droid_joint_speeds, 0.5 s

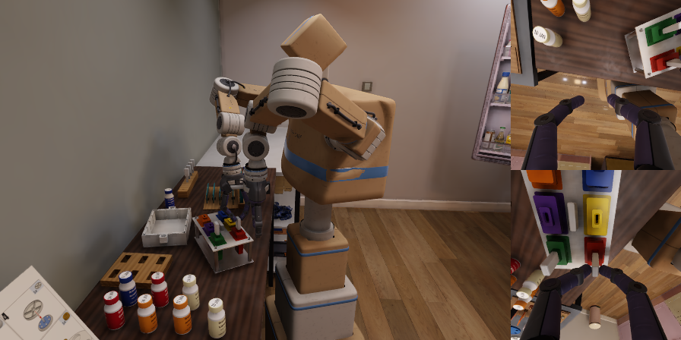R joints 104 -9 -111 93 -54 13 1, 302 45 156, -7 20 -98, -97 -25 2, 10, tips 0 -14 146, 0 12 146. L joints 126 33 -121 137 -62 13 -86, 279 237 220, -1 0 -100, -9 -100 0, 34, tips 0 26 146, 0 -25 146. Torso joints 608. Base. Camera 438 1014 683, -19 -92 -35, -98 20 -1

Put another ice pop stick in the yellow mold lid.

[0.13, 0.03, 0.11, 0.05, -0.08, 0.11, 0.05, 0.81, 0.000, -0.011, 0.001, 0.000, 0.013, 0.001, 0.00, 0.00, 0.00, 0.00, 0.00, 0.00, 0.00, 0.72, 0.000, 0.000, 0.000, 0.000, 0.000, 0.000, 0.000, 0.000, 0.000, 0.000]
